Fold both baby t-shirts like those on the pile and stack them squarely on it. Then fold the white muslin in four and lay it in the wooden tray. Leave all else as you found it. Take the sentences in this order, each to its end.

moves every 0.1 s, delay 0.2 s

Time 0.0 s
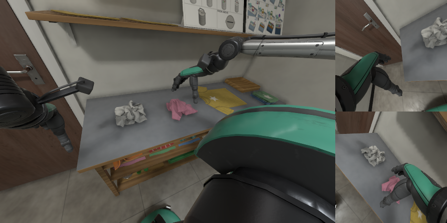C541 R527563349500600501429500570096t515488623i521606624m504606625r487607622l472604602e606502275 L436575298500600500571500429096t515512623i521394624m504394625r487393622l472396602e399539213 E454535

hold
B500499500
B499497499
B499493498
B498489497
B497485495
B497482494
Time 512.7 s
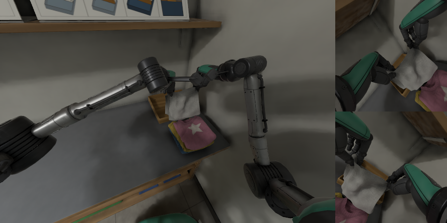C543 R538569358486594531462466586000t516544622i523553626m505554626r488547622l472549609e578595271 L509569347513594533487534407000t517461623i522448626m502452625r487453621l472451609e423559278 E491534

R499519500 L500519500
R499519500 L500518501
R500517501 L500517500
R500515501 L499515500e497503498
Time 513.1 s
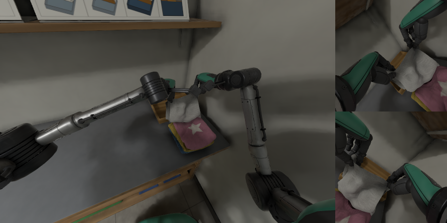C543 R538577358486594531462466586000t516544622i523553626m505554626r488547622l472549609e579598266 L510577346513594533487534407000t517461623i522448626m502452625r487453621l472451609e422563277 E491534

R500511500 L499512500
R499508500 L499508501
hold
R500501500
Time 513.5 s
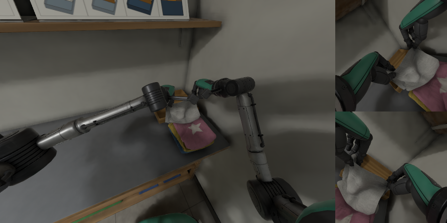C543 R538583358486594531462466586000t516544622i523553626m505554626r488547622l472549609e579600263 L509583346513594533487534407000t517461623i522448626m502452625r487453621l472451609e421565276 E491534

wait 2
L500500500
hold
R500500502 L499500502
R499500504 L498500504
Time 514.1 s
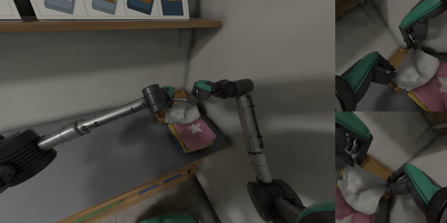C543 R538583358486594531462466586000t516544622i523553626m505554626r488547622l472549609e579600263 L509583347513594533487534407000t517461623i522448626m502452625r487453621l472451609e421565276 E491534

R498500507501499500500 L497500506501500500500
R497499509502499500500 L497500508
R496500511502500501500 L496501511501500500500
R496502513502500501500 L495501513502500500500
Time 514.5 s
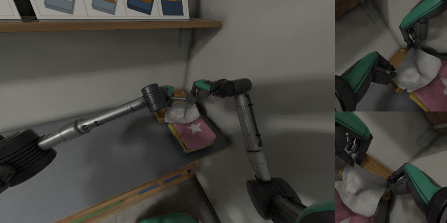C543 R538583361486594532461465585000t516544622i523553626m505554626r488547622l472549609e578599264 L508584349513593534487535407000t517461623i522448626m502452625r487453621l472451609e421565276 E491534

R495502514502499501500 L494502513502500500500
R495502513 L495502513502500500500
R496503513502500501500 L495502513502500500500
R496503513 L495503513502499500500
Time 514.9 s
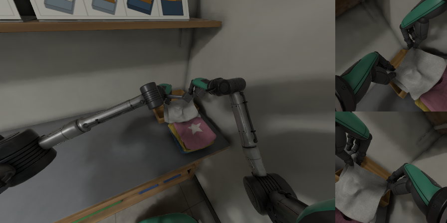C543 R535584367484593534461463584000t516544622i523553626m505554626r488547622l472549609e576598267 L506584355513592536487538408000t517461623i522448626m502452625r487453621l472451609e421565275 E491534

R496502513502500501500 L495503513502499500500
R496502513 L495503513502500500500
R495504513502499500500 L495503513502500499500
R495504513502499500500 L495504512
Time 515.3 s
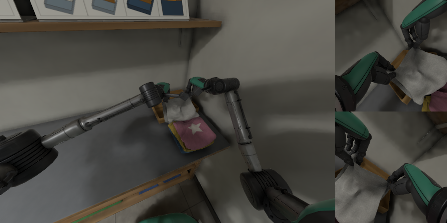C543 R534586373483592536461460583000t516544622i523553626m505554626r488547622l472549609e574597269 L504586361513591538488540409000t517461623i522448626m502452625r487453621l472451609e422565276 E491534

R495505513 L495505512501499500500e500498501
R496505513501500501500 L495505512502500500500
R496506513502500501500 L495506512502500500500
R496507512 L494507512
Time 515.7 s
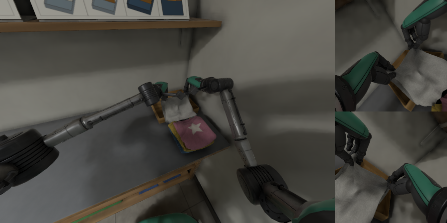C543 R531588379482591538461458582000t516544622i523553626m505554626r488547622l472549609e572596272 L502588367513590540489542410000t517461623i522448626m502452625r487453621l472451609e422565276 E491534

R496507512501500501500 L495507512501499500500
R496507512502500501500 L495508512
R496509512 L496509512502500500500
R496509512501500500500 L495509512
